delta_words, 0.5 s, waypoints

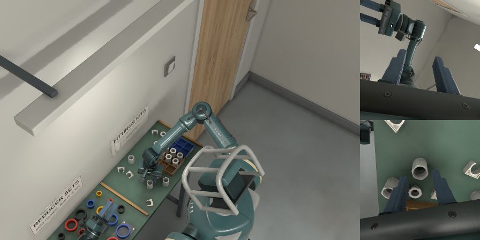R -15 1686 953, 0 100 1, -98 0 19, 39. L -168 1565 751, 53 -34 78, -34 -92 -17, 45. Base. Camera 1764, 6 78 62, 100 -8 0

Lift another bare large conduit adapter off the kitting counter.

R right 1 down 27 away 2 tipaway 0 L right 0 B500500500
